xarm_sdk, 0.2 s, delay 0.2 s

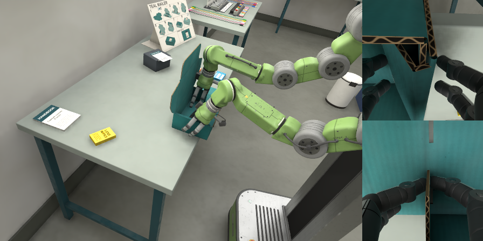R 577 -273 818, 7 -8 -99, 22 97 -7, 0, tips 18 1 139, 18 14 144, -18 76 147, -18 -38 146. L 596 -14 835, 44 -5 -90, 19 98 4, 58, tips 18 24 147, 18 -50 146, -18 -51 147, -18 24 147. Base. Camera 597 739 1506, 4 -76 -65, -98 -17 13
right.set_servo_cartesian([576.7, -272.7, 818.2, -176.1, 4.9, 167.6])
right.set_gripper_position(0)
right.move_thumb(18.2, 0.6, 139.0)
right.move_index(18.4, 14.3, 143.8)
right.move_middle(-18.4, 75.7, 147.1)
right.move_ring(-18.4, -37.6, 146.2)
left.set_servo_cartesian([596.3, -14.3, 835.2, 177.6, 26.1, 168.2])
left.set_gripper_position(392)
left.move_thumb(18.4, 23.9, 146.6)
left.move_index(18.4, -50.2, 146.1)
left.move_middle(-18.4, -50.7, 146.7)
left.move_ring(-18.4, 24.3, 146.7)
base.move(0.0, 0.0, 0.0)

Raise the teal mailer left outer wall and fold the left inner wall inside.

right.set_servo_cartesian([570.5, -270.4, 796.3, -172.3, 3.0, 167.6])
right.move_thumb(18.3, 10.1, 132.9)
right.move_index(18.4, 0.3, 139.2)
right.move_middle(-18.4, 71.5, 148.5)
right.move_ring(-18.4, -38.1, 146.5)
left.set_servo_cartesian([598.6, -14.1, 830.2, 177.0, 29.4, 168.0])
left.set_gripper_position(328)
left.move_thumb(18.4, 15.6, 146.6)
left.move_index(18.4, -47.8, 146.5)
left.move_middle(-18.4, -50.7, 146.8)
left.move_ring(-18.4, 16.4, 146.8)
base.move(-0.1, -0.1, 0.0)
